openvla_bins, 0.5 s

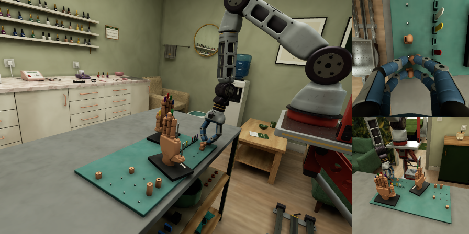R 159 110 926, -30 94 13, -83 -33 46, 10, tips 18 -12 147, 18 14 147, -18 14 147, -18 -14 147. Camera 412, 9 -95 -30

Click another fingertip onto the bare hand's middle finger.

128 128 128 128 128 128 0 128 133 128 128 122 127 128 129 127 128 126 128
